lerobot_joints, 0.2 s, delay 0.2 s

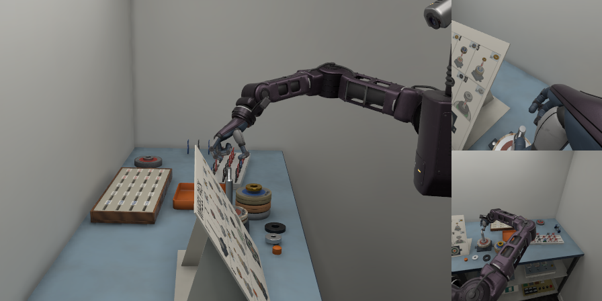R joints 102 36 -104 86 110 -40 28, 573 -21 1092, -21 42 -88, 90 43 -1, 25, tips 13 13 91, 13 65 91, 6 37 62, -8 34 54, -17 33 49. Torso joints 705. Base. Camera 369 1329 1492, 15 -95 -26, -99 -16 2
{"j1.pos": 102.4, "j2.pos": 36.2, "j3.pos": -103.8, "j4.pos": 86.4, "j5.pos": 110.2, "j6.pos": -40.2, "j7.pos": 27.6, "grip.pos": 31, "thumb_x.pos": 13.0, "thumb_y.pos": 13.1, "thumb_z.pos": 91.5, "index_x.pos": 13.3, "index_y.pos": 65.2, "index_z.pos": 91.2, "middle_x.pos": 5.6, "middle_y.pos": 36.6, "middle_z.pos": 61.6, "ring_x.pos": -8.2, "ring_y.pos": 33.9, "ring_z.pos": 54.2, "little_x.pos": -17.5, "little_y.pos": 32.8, "little_z.pos": 49.4, "t1.pos": 705.2, "forward.pos": 0.0, "left.pos": 0.0, "turn_left.pos": 0.0}

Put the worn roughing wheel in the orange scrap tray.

{"j1.pos": 95.1, "j2.pos": 34.5, "j3.pos": -108.0, "j4.pos": 85.0, "j5.pos": 107.3, "j6.pos": -31.2, "j7.pos": 25.3, "grip.pos": 36, "thumb_x.pos": 13.0, "thumb_y.pos": 10.7, "thumb_z.pos": 90.7, "index_x.pos": 13.0, "index_y.pos": 67.8, "index_z.pos": 91.2, "middle_x.pos": 5.3, "middle_y.pos": 36.6, "middle_z.pos": 62.6, "ring_x.pos": -8.1, "ring_y.pos": 33.9, "ring_z.pos": 55.3, "little_x.pos": -17.7, "little_y.pos": 32.8, "little_z.pos": 50.3, "t1.pos": 703.9, "forward.pos": -0.1, "left.pos": 0.0, "turn_left.pos": 0.0}
